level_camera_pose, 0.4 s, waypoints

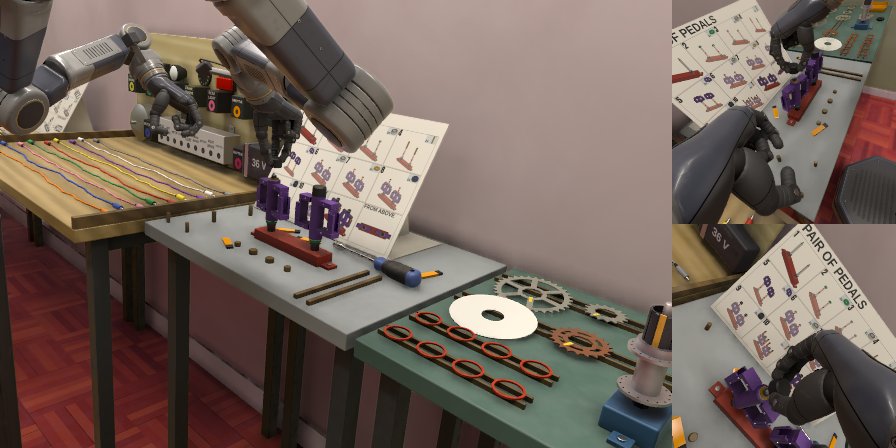R -103 215 1086, 9 100 2, 47 -6 88, 16, tips 15 29 124, 24 57 125, 6 64 125, -10 42 56, -22 42 51. L -319 210 1156, 3 88 -47, -100 0 -6, 14, tips 18 -27 106, 17 -67 108, 6 -44 74, -10 -40 66, -21 -39 60. Base. Camera 390, 3 30 95, 100 -9 0
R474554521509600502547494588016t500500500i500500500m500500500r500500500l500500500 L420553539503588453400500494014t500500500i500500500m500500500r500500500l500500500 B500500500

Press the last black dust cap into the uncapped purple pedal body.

R474554522512599500547494588002t501514496i498493497m500492497r500499500l501499500 Li501500500
